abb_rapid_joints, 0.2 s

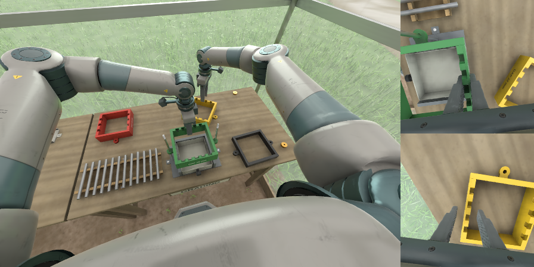R joints 87 18 -108 49 -79 73 -27, 790 -215 73, 0 0 -100, -83 56 0, 46. L joints 93 8 -106 102 -90 74 5, 513 -61 122, 0 0 -100, 100 0 0, 14. Torso joints 764. Base. Camera 127 -19 658, 55 -14 -82, -25 -97 0
T_ROB_R: MoveAbsJ [86.8,18.4,-108.4,48.8,-79.4,73.0,-26.8], vmax, fine, tool0;
T_ROB_R: g_MoveTo 46.1;
T_ROB_L: MoveAbsJ [93.3,7.8,-105.9,102.4,-90.4,73.9,4.5], vmax, fine, tool0;
T_ROB_L: g_MoveTo 13.8;
Set_torso [764.1];
Set_base [0.0,0.0,0.0];

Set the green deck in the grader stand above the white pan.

T_ROB_R: MoveAbsJ [86.8,18.4,-108.4,48.9,-79.4,73.0,-26.8], vmax, fine, tool0;
T_ROB_L: MoveAbsJ [89.7,7.3,-108.1,100.8,-93.7,71.9,4.3], vmax, fine, tool0;
T_ROB_L: g_MoveTo 0.1;
Set_base [0.0,-0.1,0.0];
